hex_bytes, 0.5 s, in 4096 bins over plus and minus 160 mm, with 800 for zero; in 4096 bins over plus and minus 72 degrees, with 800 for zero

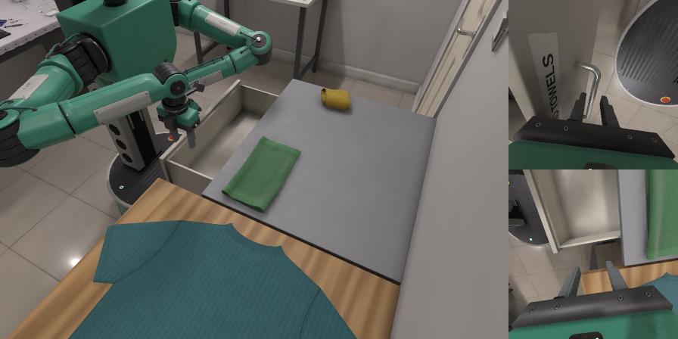R -214 649 688, -1 100 0, 88 1 -47, 50. L -243 874 1028, 35 93 13, -86 26 44, 27. Base. Camera 1531, 0 75 66, 100 0 0

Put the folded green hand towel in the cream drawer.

7E29AC82480080080084E86C7003D56C7942848C0A800800800
